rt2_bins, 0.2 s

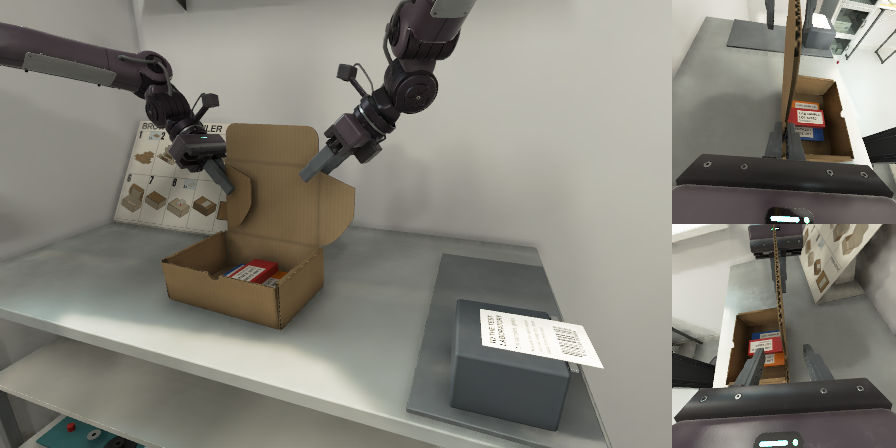R 556 -92 994, -6 73 -68, 100 1 -8, 55. L 551 94 950, -6 -73 -68, -100 1 8, 5. Base. Camera -14 -390 1123, 86 39 -33, 42 -91 0

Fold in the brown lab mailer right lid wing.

0 139 104 141 128 128 128 129 128 128 128 128 128 128 255 128 128 128
